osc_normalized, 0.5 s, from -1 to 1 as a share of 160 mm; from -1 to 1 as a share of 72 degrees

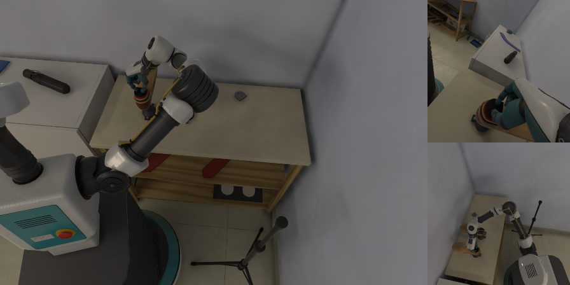R 467 -265 183, -6 6 -100, 45 89 2, 4, tips 16 33 123, 16 61 123, 6 44 75, -10 40 67, -22 39 60. Base. Camera -312 -372 922, 53 -15 -84, -23 -97 3

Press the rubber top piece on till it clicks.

[0.014, -0.007, 0.068, -0.004, -0.007, -0.010, 0.48, 0.002, -0.046, 0.003, -0.006, 0.045, 0.009, 0.000, 0.000, 0.000, 0.000, 0.000, -0.007, 0.000, 0.000, 0.000, 0.000, 0.000, 0.000]
